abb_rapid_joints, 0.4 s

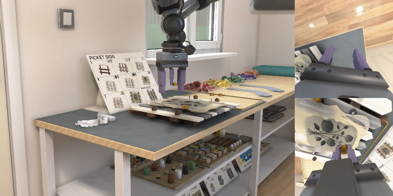R joints 80 39 -109 110 -68 -16 64, 392 -184 144, 0 0 -100, 100 8 0, 24. L joints 88 51 -115 125 -68 -16 109, 341 234 182, 0 0 -100, 79 61 0, 60. Torso joints 595. Base. Camera 165 1299 354, 23 -95 -19, -97 -24 0
T_ROB_R: MoveAbsJ [80.2,38.9,-109.5,109.7,-68.1,-15.5,64.4], vmax, fine, tool0;
T_ROB_R: g_MoveTo 24.2;
T_ROB_L: MoveAbsJ [88.0,50.6,-115.0,124.9,-68.5,-15.8,109.0], vmax, fine, tool0;
T_ROB_L: g_MoveTo 60.0;
Set_torso [595.2];
Set_base [0.0,0.0,0.0];

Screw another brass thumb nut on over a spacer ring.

T_ROB_R: MoveAbsJ [79.9,24.4,-108.8,97.2,-67.7,-11.9,59.4], vmax, fine, tool0;
T_ROB_R: g_MoveTo 12.2;
T_ROB_L: MoveAbsJ [87.9,50.7,-115.0,124.9,-68.4,-15.8,109.0], vmax, fine, tool0;
